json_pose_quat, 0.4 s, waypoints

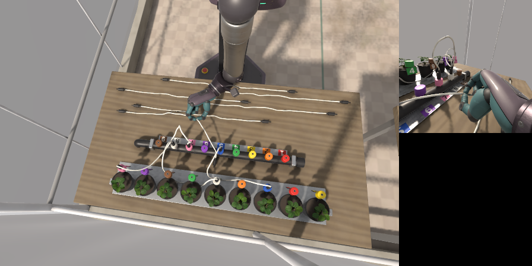R 547 -112 57, 67 -18 -72, 23 -87 44, 0, tips 18 35 106, 20 49 107, 7 45 63, -10 43 56, -22 42 51. Base. Camera 865 16 909, -30 -11 -95, -15 99 -7
{"arm": {"position": [0.547, -0.112, 0.057], "rotation": [0.169, 0.907, 0.191, 0.336], "gripper": 0.000, "thumb": [0.018, 0.035, 0.106], "index": [0.020, 0.049, 0.107], "middle": [0.007, 0.045, 0.063], "ring": [-0.010, 0.043, 0.056], "little": [-0.022, 0.042, 0.051]}, "base": [0.000, 0.000, 0.000]}

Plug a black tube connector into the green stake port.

{"arm": {"position": [0.505, -0.111, 0.060], "rotation": [0.169, 0.906, 0.191, 0.337], "thumb": [0.019, 0.044, 0.102], "index": [0.021, 0.040, 0.101], "middle": [0.007, 0.044, 0.063], "ring": [-0.011, 0.043, 0.056], "little": [-0.021, 0.042, 0.051]}}
